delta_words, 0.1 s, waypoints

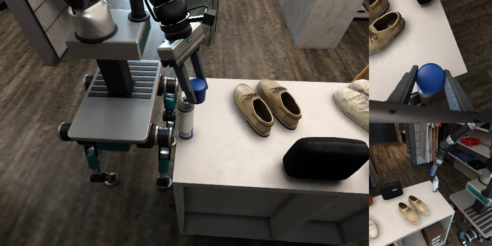R 30 442 445, 28 94 -17, -53 0 -85, 53. Camera 679, -1 79 61, 100 1 0

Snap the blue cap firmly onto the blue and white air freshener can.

R left 24 down 11 away 17 ccw 3 close 3
